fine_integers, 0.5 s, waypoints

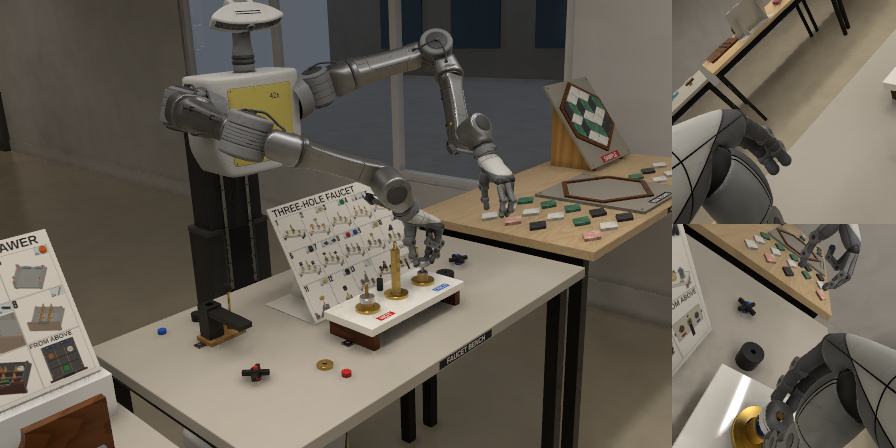R 657 65 123, 0 0 -100, 11 99 0, 26, tips 15 28 134, 26 70 135, 7 70 135, -11 47 60. L 641 384 172, 0 0 -100, -97 26 0, 61, tips 12 -12 134, 25 -90 135, 7 -90 135, -11 -43 71. Base. Camera 1692 -1121 717, -72 63 -30, 67 74 -6
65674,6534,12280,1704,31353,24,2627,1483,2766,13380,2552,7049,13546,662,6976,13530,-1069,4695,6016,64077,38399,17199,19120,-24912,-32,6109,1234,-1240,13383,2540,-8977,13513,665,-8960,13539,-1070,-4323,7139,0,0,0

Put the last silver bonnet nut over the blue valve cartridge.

65674,6534,11680,1708,31354,20,1171,1576,5538,12502,2339,5575,13034,657,5604,12926,-1068,4702,6018,64028,38346,17240,19003,-24944,6,6117,1229,-1221,13381,2537,-8900,13537,660,-8915,13568,-1071,-4300,7184,-19,3,3
